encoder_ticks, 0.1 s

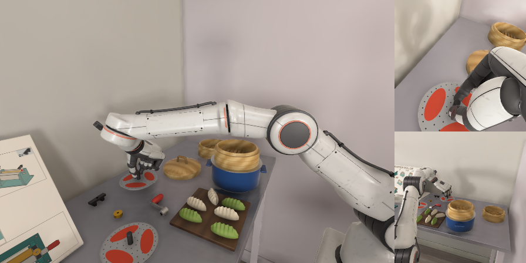R joints -35 45 53 -74 98 95, 771 291 67, 37 6 -93, 24 -97 3, 0, tips 21 52 177, 22 82 178, 9 62 91, -14 58 81, -31 59 73. Torso joints 363. Base. Camera 165 603 428, 65 -70 -29, -73 -68 0
1648,2560,2647,1208,3161,3128,0,21,52,177,22,82,178,9,62,91,-14,58,81,-31,59,73,363,0,0,2048

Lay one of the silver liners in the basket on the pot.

1660,2491,2711,1215,3145,3115,0,22,61,174,24,73,175,9,63,89,-15,60,80,-31,59,72,363,0,0,2048
